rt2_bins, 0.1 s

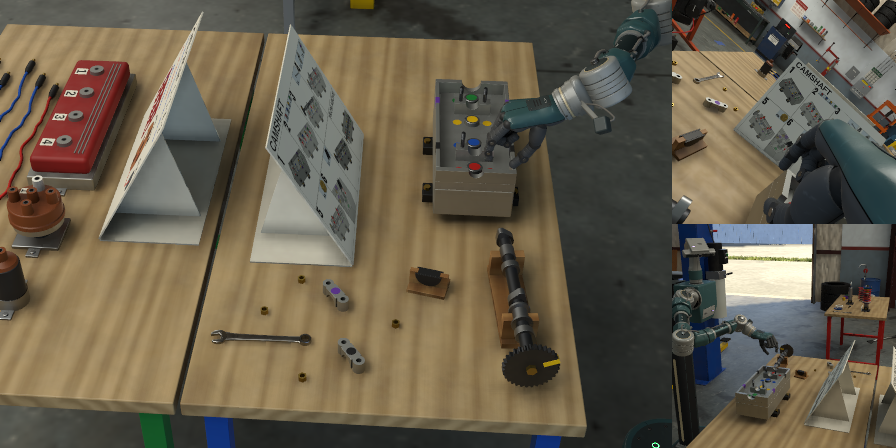R 543 -121 190, 35 3 -94, 93 11 35, 20, tips 15 22 124, 16 71 125, 6 43 74, -10 40 66, -21 40 59. Base. Camera 743 1415 1308, 5 -77 -64, -100 -6 0

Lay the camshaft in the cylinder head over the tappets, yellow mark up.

0 126 148 128 129 122 127 198 128 128 128 128 128 128 128 128 128 128 128 128 128 128 128 128 128 128
